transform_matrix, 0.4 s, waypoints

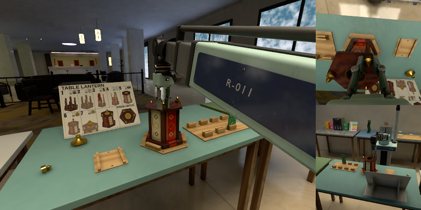R 624 -66 203, 0 0 -100, -11 99 0, 24. Camera 102 209 365, 87 -42 -26, -43 -90 -2
matrix: -0.994 -0.109 -0.002 0.624 -0.109 0.994 0.003 -0.066 0.002 0.003 -1.000 0.203; gripper: 0.024

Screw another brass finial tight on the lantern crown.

matrix: -0.518 -0.855 -0.003 0.624 -0.855 0.518 0.001 -0.066 0.001 0.003 -1.000 0.204; gripper: 0.035
